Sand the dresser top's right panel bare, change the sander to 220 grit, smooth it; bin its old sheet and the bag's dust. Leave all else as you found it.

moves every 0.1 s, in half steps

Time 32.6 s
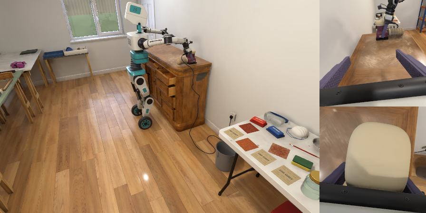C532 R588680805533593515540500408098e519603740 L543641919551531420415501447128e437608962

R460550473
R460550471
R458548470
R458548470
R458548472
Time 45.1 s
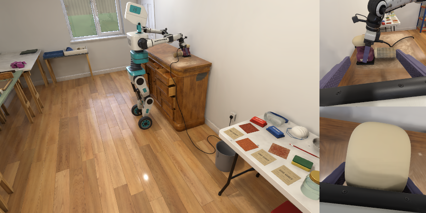C532 R583680881533593515540500408098e526613806 L543641919551531420415501447128e437608962

R515548450
R515548452
R516548455
R516548455
R516548455
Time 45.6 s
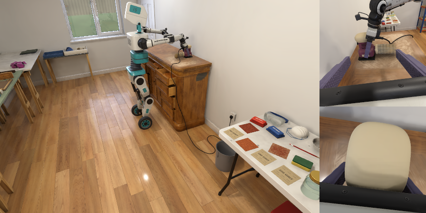C532 R586680872533593515540500408098e528613798 L543641919551531420415501447128e437608962

R517550453
R517550453
R516550455
R516550455
R516550455
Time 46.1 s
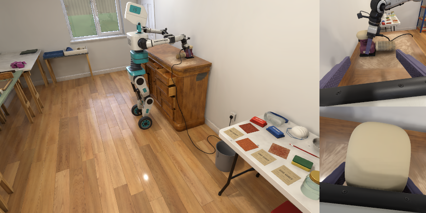C532 R590680864533593515540500408098e530613791 L543641919551531420415501447128e437608962

R517550453
R517548453
R517550453
R514550454
R514550454
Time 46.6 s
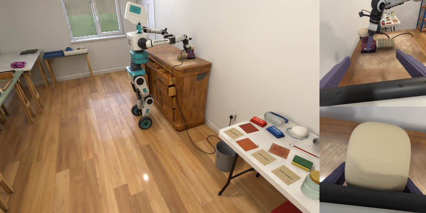C532 R594680855533593515540500408098e530613784 L543641919551531420415501447128e437608962

R514550454
R517552453
R517552453
R515552450
R515552452
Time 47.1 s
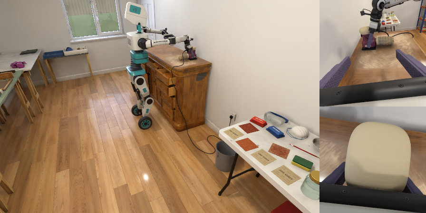C532 R598680847533593515540500408098e531613778 L543641919551531420415501447128e437608962

R515552452
R515552452
R515552450
R515552450
R515552450
